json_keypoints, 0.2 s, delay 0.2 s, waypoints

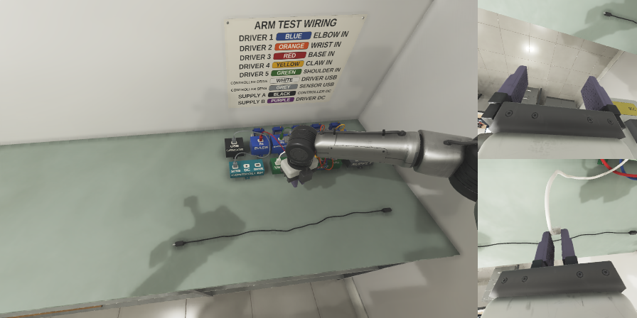R 523 -258 944, -4 -15 -99, 19 -97 14, 16. L 311 365 1218, 0 0 -100, 0 -100 0, 94. Base. Head -10 52. Camera 234 -13 1472, 61 -11 -79, -17 -98 0
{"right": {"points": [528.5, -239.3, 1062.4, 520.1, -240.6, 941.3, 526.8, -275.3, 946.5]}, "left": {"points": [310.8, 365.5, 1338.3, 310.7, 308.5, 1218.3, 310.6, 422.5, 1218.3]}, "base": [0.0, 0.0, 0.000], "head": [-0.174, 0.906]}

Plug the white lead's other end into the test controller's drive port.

{"right": {"points": [548.1, -192.2, 1057.0, 594.5, -186.9, 946.0, 593.9, -206.9, 946.7]}, "left": {"points": [310.2, 365.5, 1338.6, 310.2, 308.4, 1218.6, 310.1, 422.4, 1218.6]}, "base": [0.7, -0.4, -0.001], "head": [-0.161, 0.907]}
